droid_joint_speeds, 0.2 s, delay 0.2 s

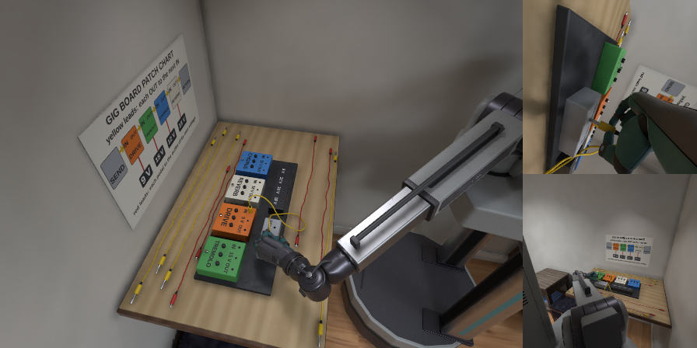R joints -52 72 210 -76 -82 29, 615 373 107, 27 -90 -34, 96 29 0, 0, tips 18 36 104, 19 59 104, 7 33 70, -8 29 64, -17 31 56. Torso joints 695. Base. Camera 463 849 902, 24 -65 -72, -94 -34 -1

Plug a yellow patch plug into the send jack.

[0.00, -0.02, 0.008, 0.00, 0.01, 0.02, 1.00, -0.001, 0.011, -0.006, 0.002, -0.010, -0.005, 0.000, 0.000, 0.000, 0.000, 0.000, 0.000, 0.000, 0.000, 0.000, 0.000, 0.000, 0.000, 0.00]
